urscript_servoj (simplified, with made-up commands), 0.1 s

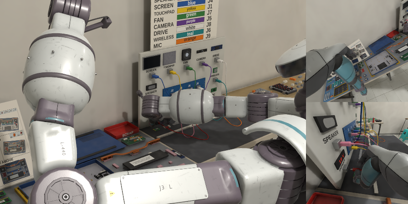R joints 104 19 -81 59 25 -95 149, 1014 -219 31, 56 -11 -82, -14 -99 4, 0, tips 24 44 133, 27 71 135, 9 56 78. L joints 129 77 -55 110 86 -98 30, 610 462 481, 0 0 -100, -100 0 0, 119, tips 21 14 152, 30 -130 154, 6 -130 154. Torso joints 380. Base. Camera -397 959 887, 72 -58 -38, -63 -78 1
right: servoj([1.8170, 0.3275, -1.4177, 1.0281, 0.4323, -1.6626, 2.6055])
right: rq_move(255)
right: set_thumb([0.024, 0.044, 0.133])
right: set_index([0.027, 0.071, 0.135])
right: set_middle([0.009, 0.056, 0.078])
left: servoj([2.2525, 1.3507, -0.9648, 1.9181, 1.5054, -1.7081, 0.5297])
left: rq_move(0)
left: set_thumb([0.021, 0.014, 0.152])
left: set_index([0.030, -0.130, 0.154])
left: set_middle([0.006, -0.130, 0.154])
set_torso([0.380])
set_base([0.000, 0.000, 0.0000])

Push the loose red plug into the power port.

right: servoj([1.8170, 0.3272, -1.4207, 1.0283, 0.4283, -1.6626, 2.6076])
right: set_thumb([0.025, 0.053, 0.129])
right: set_index([0.029, 0.062, 0.131])
left: servoj([2.2514, 1.3516, -0.9650, 1.9170, 1.5062, -1.7063, 0.5287])
set_base([0.000, 0.000, -0.0001])
